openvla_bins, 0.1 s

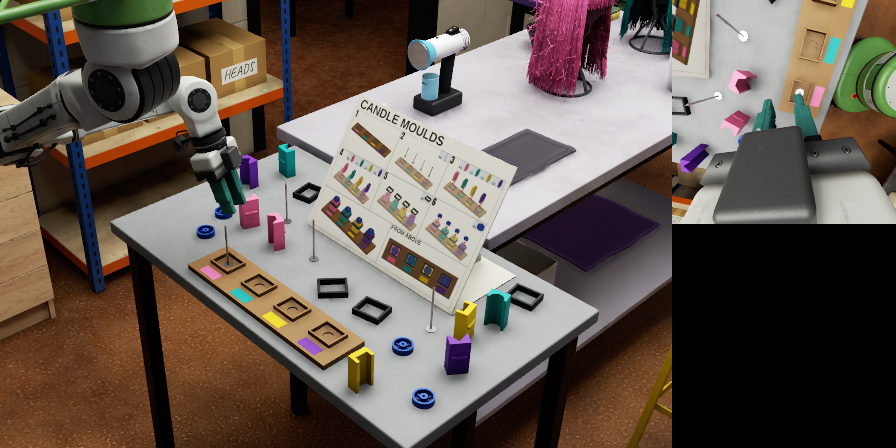R -202 -41 1803, 29 87 40, -42 49 -76, 29. Base. Camera 1944, 0 -84 -54

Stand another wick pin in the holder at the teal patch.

138 120 142 133 140 145 85 128 128 128
